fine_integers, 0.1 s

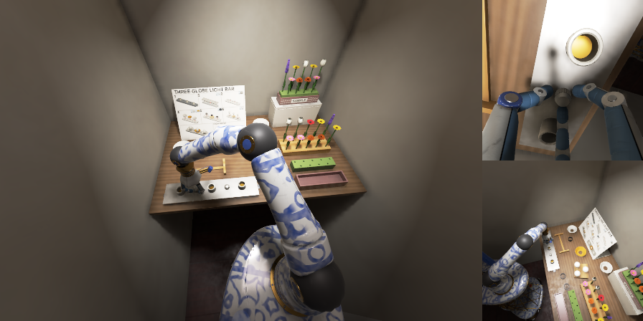R 352 446 42, 1 0 -100, -100 -7 -1, 32, tips 0 -24 147, 21 12 147, -21 12 147. Base. Camera 14 164 754, 61 11 -79, 17 -98 0
35206,44614,4220,-22878,21417,-126,3211,0,-2384,14662,2128,1234,14654,-2066,1166,14689,0,0,0

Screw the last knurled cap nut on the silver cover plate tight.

35115,44617,4185,-24987,18905,-114,2260,0,-1934,14663,1749,1045,14655,-1602,889,14689,0,-17,-1
